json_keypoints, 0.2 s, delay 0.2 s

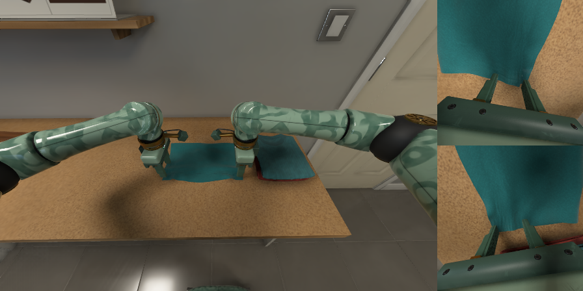R 500 -73 844, 1 1 -100, 100 -1 1, 49. L 497 188 845, 0 0 -100, -100 0 0, 49. Base. Head 0 46. Camera 195 0 1265, 70 0 -72, 0 -100 0
{"right": {"points": [498.7, -74.2, 964.5, 465.3, -72.2, 844.2, 534.0, -72.9, 844.7]}, "left": {"points": [496.6, 187.5, 964.8, 462.8, 187.8, 844.6, 531.6, 187.5, 844.9]}, "base": [0.0, 0.0, 0.000], "head": [0.001, 0.799]}

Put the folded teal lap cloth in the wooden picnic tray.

{"right": {"points": [496.9, -72.4, 992.3, 463.6, -65.9, 872.2, 531.7, -75.3, 872.5]}, "left": {"points": [502.0, 185.2, 991.7, 467.7, 190.7, 871.8, 535.8, 181.4, 871.6]}}
